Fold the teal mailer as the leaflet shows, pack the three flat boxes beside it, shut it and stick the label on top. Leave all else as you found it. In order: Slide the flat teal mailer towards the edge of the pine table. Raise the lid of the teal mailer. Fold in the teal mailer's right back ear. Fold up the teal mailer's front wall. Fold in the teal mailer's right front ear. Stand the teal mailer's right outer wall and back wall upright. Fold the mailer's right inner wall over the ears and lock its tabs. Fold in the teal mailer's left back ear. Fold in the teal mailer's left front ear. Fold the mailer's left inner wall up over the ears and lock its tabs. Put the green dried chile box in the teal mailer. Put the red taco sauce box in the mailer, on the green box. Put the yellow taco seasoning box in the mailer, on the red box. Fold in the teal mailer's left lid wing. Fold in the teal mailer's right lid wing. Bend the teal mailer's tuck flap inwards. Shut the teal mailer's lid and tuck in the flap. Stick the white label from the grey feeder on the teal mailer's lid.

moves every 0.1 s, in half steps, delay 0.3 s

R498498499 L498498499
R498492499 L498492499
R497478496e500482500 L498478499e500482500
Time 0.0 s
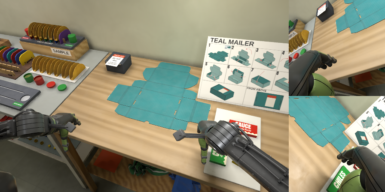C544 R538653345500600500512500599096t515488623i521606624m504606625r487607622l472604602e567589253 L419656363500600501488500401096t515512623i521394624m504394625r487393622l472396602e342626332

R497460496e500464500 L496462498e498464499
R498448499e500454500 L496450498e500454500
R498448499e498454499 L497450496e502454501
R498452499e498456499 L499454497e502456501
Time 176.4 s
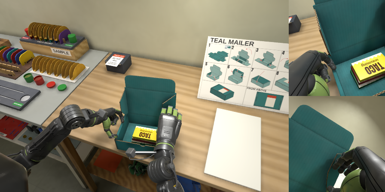C544 R510651372510560579523421557036t515522624i522573626m504573625r487573622l473575609e527673257 L462665376540591489474500403041t515492618i515415619m506456574r490460566l479461560e376660329

R502426501471486516500
R487426520469486515500 Lt496505500
R472428539469486515500
R463428553469486515500
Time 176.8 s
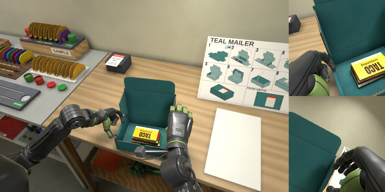C544 R515640365500569572525430567036t515522624i521573625m504573625r487573622l473575609e541666256 L462666376540591489474500404041t515491617i515414618m506456574r490460566l479461560e376660329

R458430557467486514500
R459434560467490514500
R459442567467494514500
R460456574467496514500e468402585
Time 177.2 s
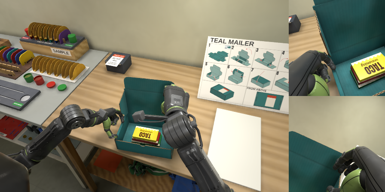C544 R508625373485583554524450584036t515522624i521573625m504573625r487573622l473575609e545651279 L462666376540591489474500403041t515492617i515415618m506456574r490460566l479461560e376660329

R465470581468498512500e479388568
R475478575472502510500e476398553 Lt497503499
R490488544486502506500
hold
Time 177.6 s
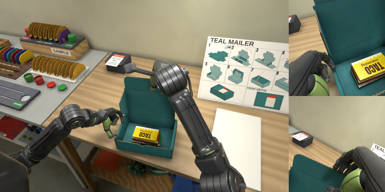C544 R499614387473592530523476594036t515522624i521573625m504573625r487573622l473575609e538632301 L462666376540591489474500403041t515492617i515415618m506456574r490460566l479461560e376660329

hold
hold
R502500501500500500500 Li498492501
R500504500t500505500i500496500m500495500r500495500l500496500 Lt497503500
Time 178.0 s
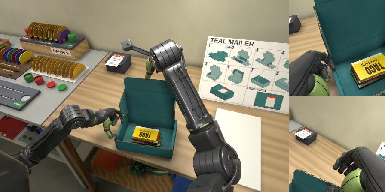C544 R496612394470593521524486596036t515522624i521573625m504573625r487573622l473575609e535618308 L462666376540591489474500403042t514493616i515415618m506456574r490460566l479461560e376660329

R496518495499500497500
R495532493500502496500i500496500m500495500r500494500l500495500
R495536493500500496500t500504500i500496500m500495500r500494500l500495500 Lt498504500
R496532495499500497500i500496500m500495500r500494500l500495500
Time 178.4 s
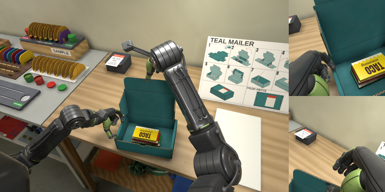C544 R496613394470593521524486596031t515524624i521570625m504570625r487570622l472573609e535618308 L462666376540591490474500403042t514493616i515415618m506456574r490460566l479461560e376660329

R496518498499500497500t500504500i500496500m500495500r500494500l500495500
Rt500504500i500496500m500495500r500494500l500494500 Lt498504500
Rt500504500i500496500m500495500r500494500l500495500
Rt500504500i500496500m500495500r500494500l500494500 Lt498504500i498491501
